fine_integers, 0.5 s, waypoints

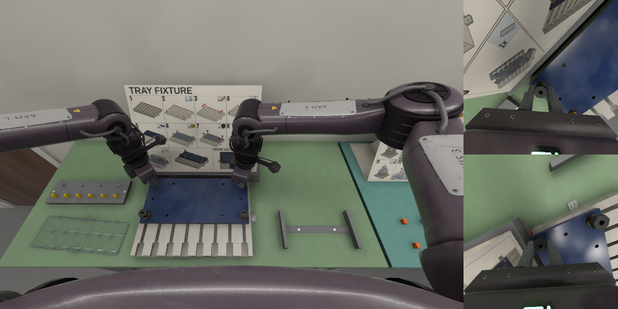R 442 -38 83, 0 0 -100, -94 34 0, 26. L 443 279 82, -1 0 -100, -78 -63 1, 25. Base. Head 0 54. Camera 128 2 671, 58 0 -81, 0 -100 0
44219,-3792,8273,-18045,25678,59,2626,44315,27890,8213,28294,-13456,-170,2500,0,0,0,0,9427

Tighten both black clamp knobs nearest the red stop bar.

44266,-3909,8209,-9850,29863,-8,4126,44496,27887,8196,21589,-22763,-45,4000,3,-23,0,-2,9425
